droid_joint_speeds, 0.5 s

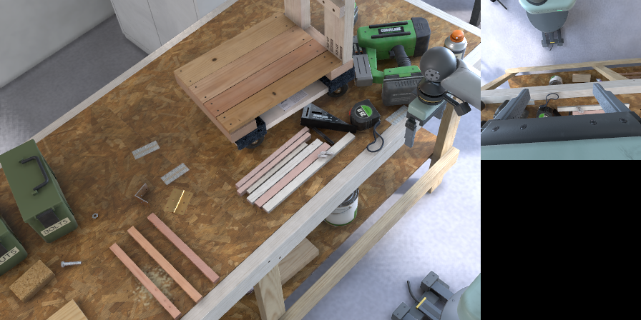R joints -6 4 10 64 -1 113 16, 405 98 1184, 0 0 -100, 0 100 0, 110. Torso joints 305. Base. Camera -33 961 2347, 49 -33 -80, -68 -72 -12

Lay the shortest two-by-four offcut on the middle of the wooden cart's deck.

[-0.02, 0.00, -0.02, 0.01, 0.00, 0.00, 0.00, 0.00, -0.090, 0.000, 0.000, 0.000]
